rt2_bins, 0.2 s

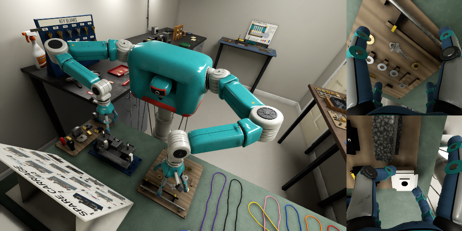R 301 -215 24, 0 0 -100, -70 71 0, 40, tips 0 -26 123, 83 0 118, 0 27 123, -83 0 118. L 462 248 69, 0 0 -100, 99 -14 0, 126, tips 0 73 123, 73 0 123, 0 -73 123, -73 0 123. Base. Camera 777 318 661, -73 -24 -64, -41 90 14

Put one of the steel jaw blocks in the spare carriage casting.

0 129 130 147 128 128 128 205 128 128 128 127 128 128 128 128 128 129 128 128 128 128 128 128 128 128 0 128 128 128 128 128 128 128 128 128 128 128 128 128 128 128
